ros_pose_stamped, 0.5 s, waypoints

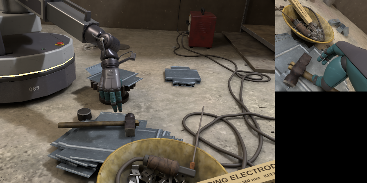R 193 -773 156, 9 -6 -99, -56 -83 0, 38, tips 15 21 122, 24 74 123, 6 74 123, -9 31 78, -19 32 70. Camera -172 -1395 558, 53 73 -43, 81 -58 2
pose: {position: {x: 0.1927, y: -0.7731, z: 0.1556}, orientation: {x: 0.954, y: -0.294, z: 0.051, w: 0.018}}
gripper: {position: 0.0380}
thumb: {thumb_x: 0.0150, thumb_y: 0.0211, thumb_z: 0.1221}
index: {index_x: 0.0236, index_y: 0.0741, index_z: 0.1232}
middle: {middle_x: 0.0060, middle_y: 0.0740, middle_z: 0.1227}
ring: {ring_x: -0.0088, ring_y: 0.0312, ring_z: 0.0784}
little: {little_x: -0.0185, little_y: 0.0322, little_z: 0.0703}

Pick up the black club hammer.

pose: {position: {x: 0.1925, y: -0.7732, z: 0.1417}, orientation: {x: 0.954, y: -0.294, z: 0.051, w: 0.018}}
gripper: {position: 0.0382}
thumb: {thumb_x: 0.0146, thumb_y: 0.0203, thumb_z: 0.1223}
index: {index_x: 0.0237, index_y: 0.0738, index_z: 0.1230}
middle: {middle_x: 0.0060, middle_y: 0.0736, middle_z: 0.1228}
ring: {ring_x: -0.0090, ring_y: 0.0307, ring_z: 0.0780}
little: {little_x: -0.0174, little_y: 0.0328, little_z: 0.0704}
